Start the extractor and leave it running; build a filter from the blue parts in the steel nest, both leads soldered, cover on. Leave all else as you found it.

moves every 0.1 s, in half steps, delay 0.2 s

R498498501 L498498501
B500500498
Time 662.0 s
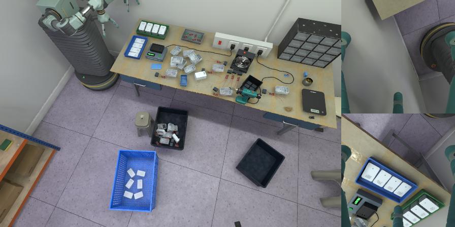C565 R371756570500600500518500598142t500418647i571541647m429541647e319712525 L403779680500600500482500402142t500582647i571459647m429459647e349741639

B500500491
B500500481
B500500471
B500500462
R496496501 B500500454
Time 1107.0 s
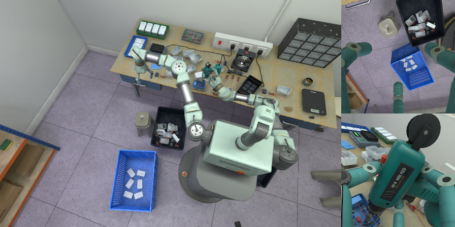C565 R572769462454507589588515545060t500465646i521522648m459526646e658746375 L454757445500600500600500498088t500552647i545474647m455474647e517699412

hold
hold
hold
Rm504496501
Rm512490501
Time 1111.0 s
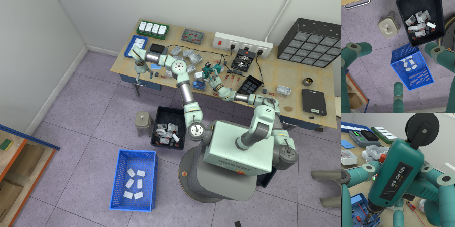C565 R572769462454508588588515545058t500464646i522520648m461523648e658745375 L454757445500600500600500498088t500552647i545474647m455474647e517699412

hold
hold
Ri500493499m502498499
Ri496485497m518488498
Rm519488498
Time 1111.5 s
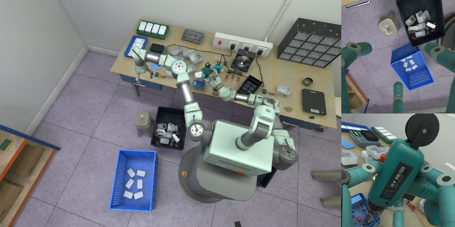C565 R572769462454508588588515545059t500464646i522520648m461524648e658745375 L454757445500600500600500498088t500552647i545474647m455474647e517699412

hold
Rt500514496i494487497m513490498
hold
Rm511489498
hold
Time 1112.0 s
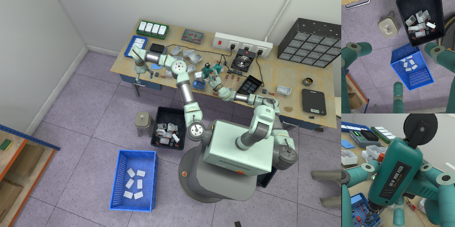C565 R572769462454507588588515545056t500462647i523518648m465522649e658746375 L454757445500600500600500498088t500552647i545474647m455474647e517699412

hold
hold
hold
hold
R503494497
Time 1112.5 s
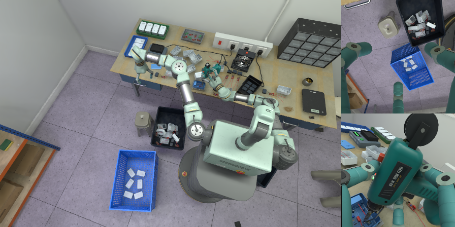C565 R572769462454507588588515545056t500462647i523518648m464521649e658746375 L454757445500600500600500498088t500552647i545474647m455474647e517699412

hold
hold
hold
hold
hold
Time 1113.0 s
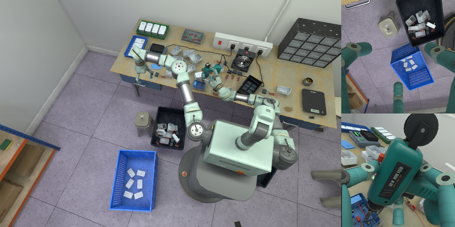C565 R572769462454507588588515545056t500462647i522518648m464521649e658746375 L454757445500600500600500498088t500552647i545474647m455474647e517699412

hold
hold
hold
hold
hold
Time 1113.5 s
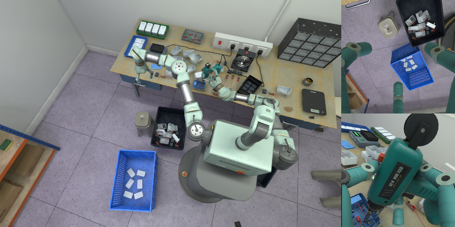C565 R572769462454507589588515545056t500462647i522518648m464521649e658745375 L454757445500600500600500498088t500552647i545474647m455474647e517699412

hold
hold
R501492497
R501490497
R500488496
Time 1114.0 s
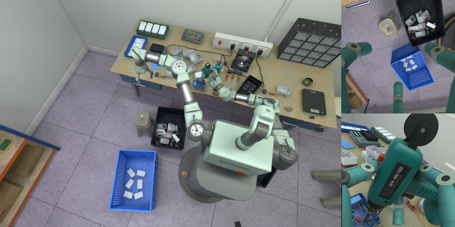C565 R572769462454507589588515545056t500462647i522518648m464521649e658745375 L454757445500600500600500498088t500552647i545474647m455474647e517699412

R500488496
hold
R501492497
hold
hold
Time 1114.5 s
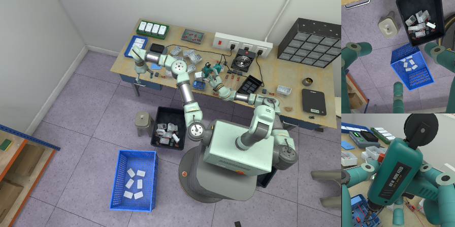C565 R572768462454507589588515545056t500462647i522518648m464521649e659745375 L454757445500600500600500498088t500552647i545474647m455474647e517699412

hold
hold
hold
hold
hold
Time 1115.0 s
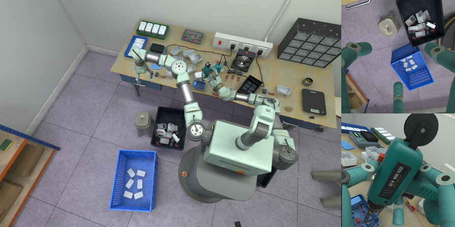C565 R572768462454507589588515545056t500462647i522518648m464521649e659745375 L454757445500600500600500498088t500552647i545474647m455474647e517699412

hold
R502494495
R503494492
R505494490
R504494488
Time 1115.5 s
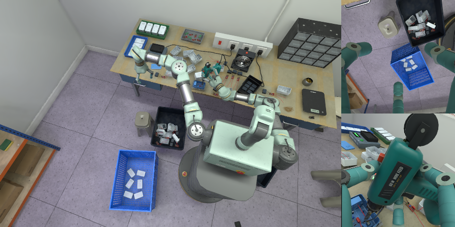C565 R572767462454507589588515545056t500462647i522518648m464521649e659745375 L454757445500600500600500498088t500552647i545474647m455474647e517699412

R504494488
hold
R503494492
hold
hold
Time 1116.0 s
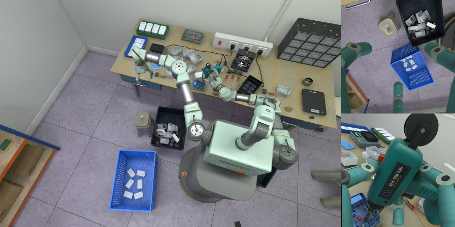C565 R573767460454507589588515545056t500462647i522518648m464521649e660745375 L454757445500600500600500498088t500552647i545474647m455474647e517699412

hold
hold
hold
Ri492491498m510494497
Ri488486498m518489498
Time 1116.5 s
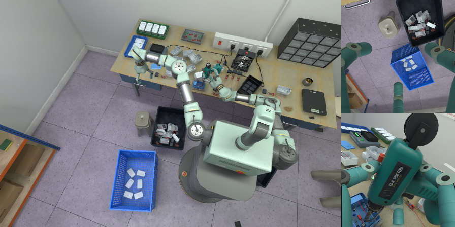C565 R573767460454507589588515545056t500462647i522518648m464521649e660745375 L454757445500600500600500498088t500552647i545474647m455474647e517699412

hold
Ri490485497
hold
Ri491485495
Rm516490496
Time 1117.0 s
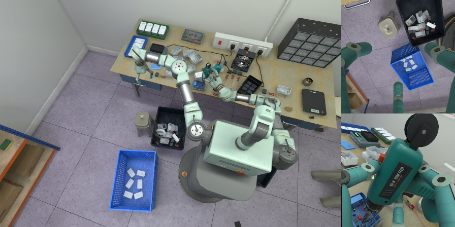C565 R573767460454507589588515545055t500462646i521518651m466521651e660745375 L454757445500600500600500498088t500552647i545474647m455474647e517699412

hold
hold
hold
hold
hold
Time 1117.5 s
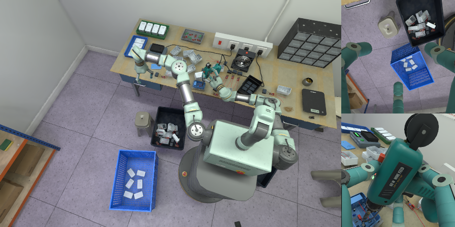C565 R573767460454507589588515545054t500462646i521518650m465520651e660745375 L454757445500600500600500498088t500552647i545474647m455474647e517699412

hold
hold
R504496499
R504498500
R506498500
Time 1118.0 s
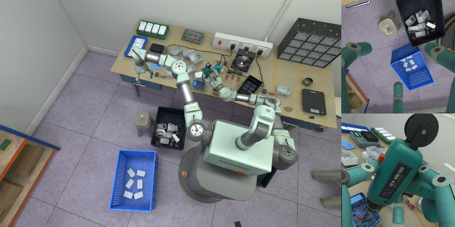C565 R573767460454507588588515545054t500462646i521518650m465520651e660745375 L454757445500600500600500498088t500552647i545474647m455474647e517699412

R506500500
R506500500
R504500499
R503500497
R501500497
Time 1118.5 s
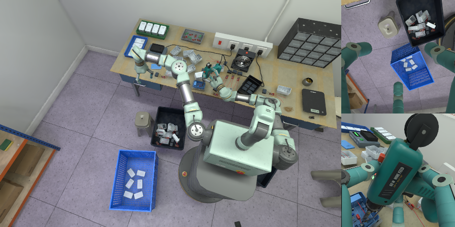C565 R574768461454507589588515545054t500462646i521518650m465520651e660745375 L454757445500600500600500498088t500552647i545474647m455474647e517699412

R501500497
R501500497
hold
hold
hold
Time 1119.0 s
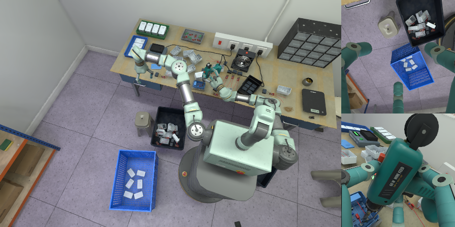C565 R574769461454507589588515545054t500462646i521518650m466520651e660746375 L454757445500600500600500498088t500552647i545474647m455474647e517699412

hold
hold
hold
hold
hold
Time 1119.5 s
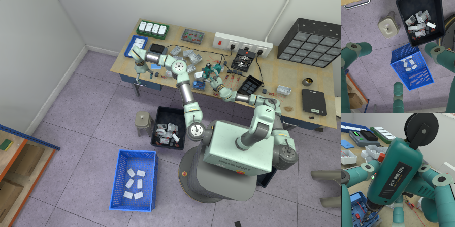C565 R574769461454507589588515545055t500462646i521518650m466520651e660746375 L454757445500600500600500498088t500552647i545474647m455474647e517699412

hold
hold
hold
hold
hold
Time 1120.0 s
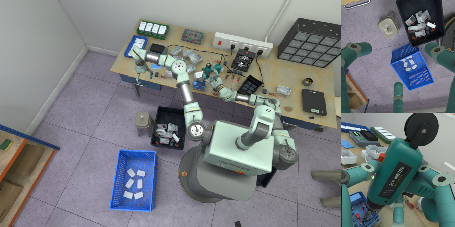C565 R574769461454507589588515545055t500462646i521518650m466520651e660746375 L454757445500600500600500498088t500552647i545474647m455474647e517699412

hold
hold
hold
hold
hold
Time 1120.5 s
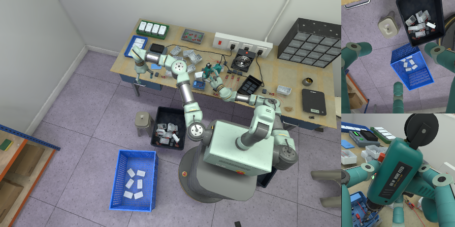C565 R574769461454507589588515545055t500462646i521518650m466520651e660746375 L454757445500600500600500498088t500552647i545474647m455474647e517699412

hold
hold
hold
hold
hold
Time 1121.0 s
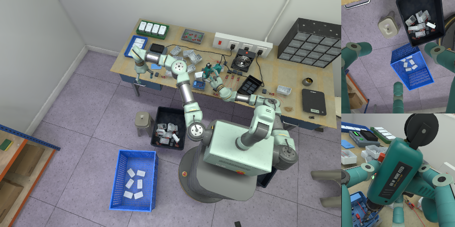C565 R574769461454507589588515545055t500462646i521518650m466520651e660746375 L454757445500600500600500498088t500552647i545474647m455474647e517699412

hold
hold
hold
hold
hold
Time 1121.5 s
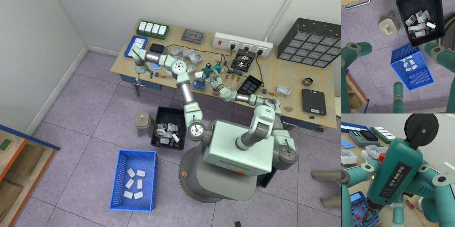C565 R574769461454507589588515545055t500462646i521518650m466520651e660746375 L454757445500600500600500498088t500552647i545474647m455474647e517699412

hold
hold
hold
hold
hold
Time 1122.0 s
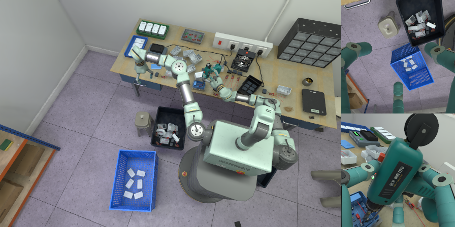C565 R574769461454507589588515545055t500462646i521518650m466520651e660746375 L454757445500600500600500498088t500552647i545474647m455474647e517699412

hold
hold
hold
hold
hold
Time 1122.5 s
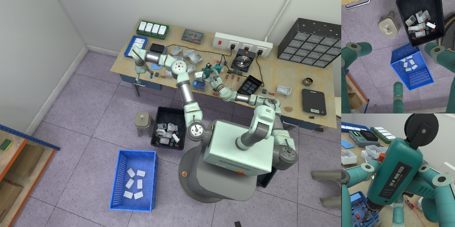C565 R574769461454507589588515545055t500462646i521518650m466520651e660746375 L454757445500600500600500498088t500552647i545474647m455474647e517699412

hold
hold
hold
hold
hold
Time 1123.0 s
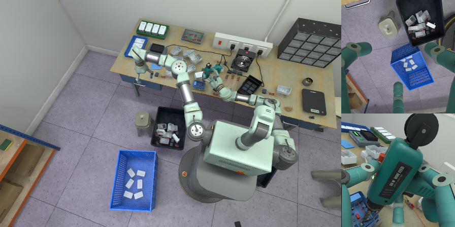C565 R574769461454507589588515545055t500462646i521518650m466520651e660746375 L454757445500600500600500498088t500552647i545474647m455474647e517699412

hold
hold
hold
hold
hold
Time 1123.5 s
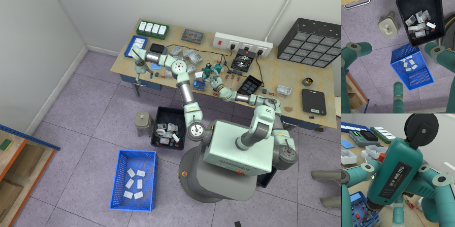C565 R574769461454507589588515545055t500462646i521518650m466520651e660746375 L454757445500600500600500498088t500552647i545474647m455474647e517699412

hold
hold
hold
hold
hold
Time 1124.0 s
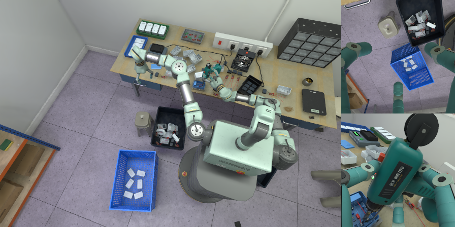C565 R574769461454507589588515545055t500462646i521518650m466520651e660746375 L454757445500600500600500498088t500552647i545474647m455474647e517699412

hold
hold
hold
hold
hold
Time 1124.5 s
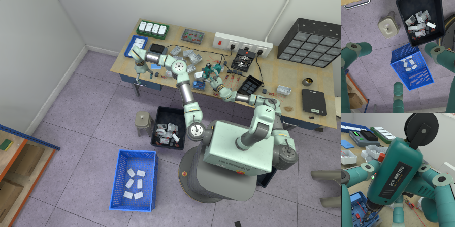C565 R574769461454507589588515545055t500462646i521518650m466520651e660746375 L454757445500600500600500498088t500552647i545474647m455474647e517699412

hold
hold
hold
hold
R500496496
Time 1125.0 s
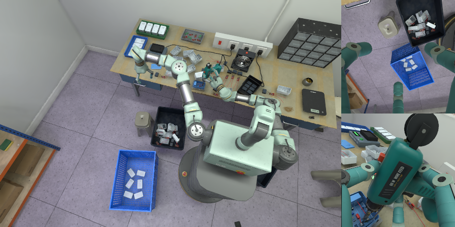C565 R574769461454507589588515545055t500462646i521518650m466520651e660746375 L454757445500600500600500498088t500552647i545474647m455474647e517699412

R500494496
R500490496
R501484497
R501474497
R502464499
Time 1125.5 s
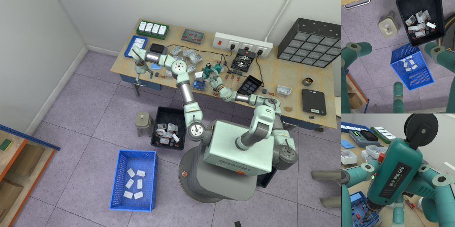C565 R574769461454507588588515545054t500462646i521518650m466521651e660746375 L454757445500600500600500498088t500552647i545474647m455474647e517699412

R503462503
R504462509
R502470512
R502478510
R500484506
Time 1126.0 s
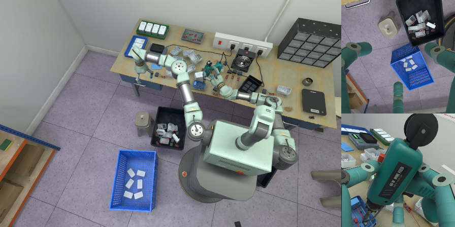C565 R574763462454507589588515545054t500462646i521518650m466521651e661741376 L454757445500600500600500498088t500552647i545474647m455474647e517699412

hold
hold
hold
hold
hold
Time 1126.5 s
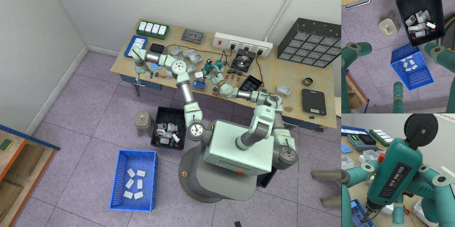C565 R574761464454507588588515545054t500462646i521518650m466521651e660739377 L454757445500600500600500498088t500552647i545474647m455474647e517699412

hold
Ri505493497m489506500
Ri511492497m483510499
Ri515489496m479512498
Ri511485495m484508497
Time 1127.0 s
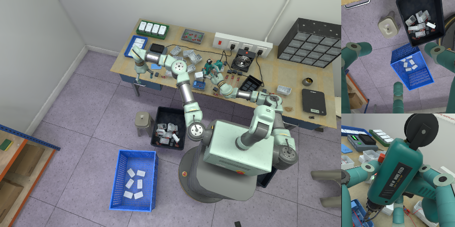C565 R574761464454507589588515545061t500464646i524520649m458526651e660739377 L454757445500600500600500498088t500552647i545474647m455474647e517699412

Ri503480494m494501499
Ri493476493m506493501
hold
hold
Rm502497501
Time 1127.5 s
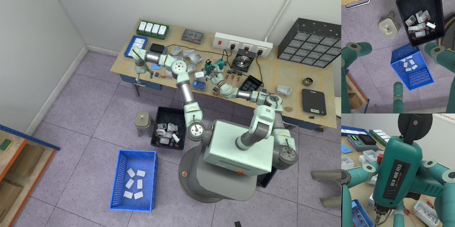C565 R574761464454507589588515545071t500463646i530515646m448531650e660739377 L454757445500600500600500498088t500552647i545474647m455474647e517699412

Ri494481495m499499500
Rt500516496i495481495m498500500
Rm498499500
Ri496481495
Rm498498500
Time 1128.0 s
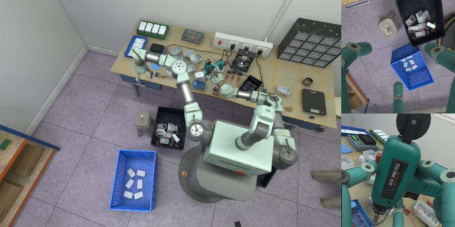C565 R574761464454507589588515545070t500462646i530514646m450529650e660740377 L454757445500600500600500498088t500552647i545474647m455474647e517699412

hold
hold
hold
hold
hold
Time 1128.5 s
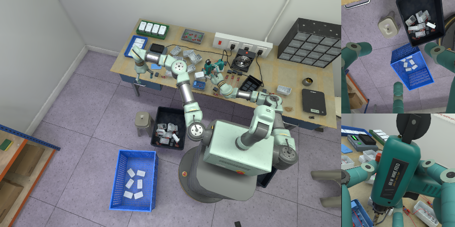C565 R574761464454507589588515545070t500462647i530513646m449529650e660740377 L454757445500600500600500498088t500552647i545474647m455474647e517699412

hold
hold
hold
hold
hold
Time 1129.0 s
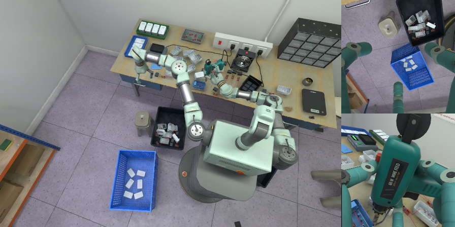C565 R574761464454507589588515545070t500462647i530513646m449529650e660740377 L454757445500600500600500498088t500552647i545474647m455474647e517699412

hold
hold
hold
hold
hold
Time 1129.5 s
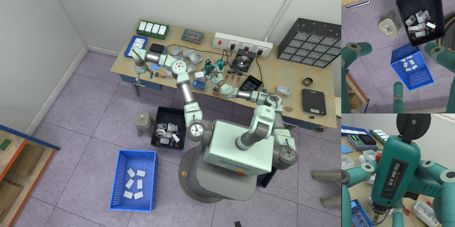C565 R574761464454507589588515545070t500462647i530513646m449529650e660740377 L454757445500600500600500498088t500552647i545474647m455474647e517699412

hold
hold
hold
hold
hold
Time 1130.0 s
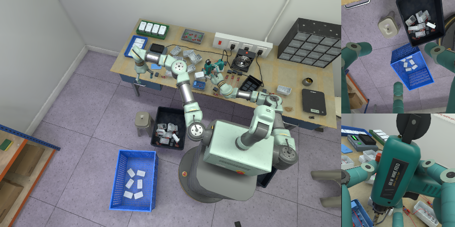C565 R574761464454507589588515545070t500462647i530513646m449529650e660740377 L454757445500600500600500498088t500552647i545474647m455474647e517699412

hold
hold
hold
hold
hold
